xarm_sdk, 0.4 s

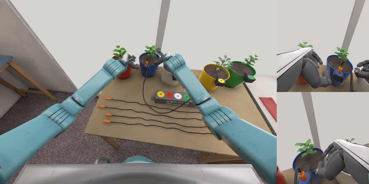R 684 -119 174, 50 54 -67, 73 -68 0, 9, tips 18 29 107, 18 65 108, 6 43 73. L 645 10 183, 37 -67 -64, -90 -42 -8, 15, tips 17 -26 107, 17 -68 108, 7 -44 74. Base. Head 0 54. Camera 135 0 592, 59 0 -81, 0 -100 0
right.set_servo_cartesian([683.6, -118.5, 174.1, 180.0, -47.9, 47.1])
right.set_gripper_position(84)
right.move_thumb(17.7, 29.3, 106.5)
right.move_index(17.7, 64.7, 107.5)
right.move_middle(6.2, 42.9, 73.2)
left.set_servo_cartesian([645.3, 10.5, 183.2, -173.1, -49.6, -70.3])
left.set_gripper_position(134)
left.move_thumb(17.5, -25.9, 106.6)
left.move_index(17.0, -68.4, 108.0)
left.move_middle(6.6, -43.7, 73.7)
base.move(0.0, 0.0, 0.0)
head.move(0.0, 53.9)

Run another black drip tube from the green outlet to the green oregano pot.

right.set_servo_cartesian([679.9, -118.2, 174.4, 180.1, -47.8, 47.2])
right.set_gripper_position(86)
right.move_thumb(17.9, 28.9, 106.5)
right.move_index(17.5, 64.2, 107.6)
right.move_middle(6.0, 43.2, 74.4)
left.set_servo_cartesian([643.9, 14.1, 184.9, -173.2, -49.6, -70.3])
left.set_gripper_position(137)
left.move_thumb(17.8, -25.5, 106.5)
left.move_index(16.9, -68.4, 108.0)
left.move_middle(6.7, -43.6, 73.1)
